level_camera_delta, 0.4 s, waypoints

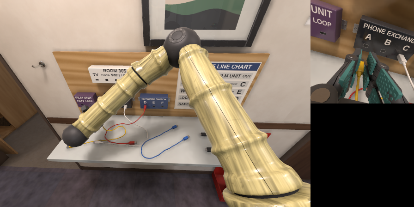R -289 444 517, 3 34 94, 100 0 -3, 14. Head -7 36. Camera 573, 0 59 81, 100 0 0

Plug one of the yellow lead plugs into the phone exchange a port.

R505486533500504499486
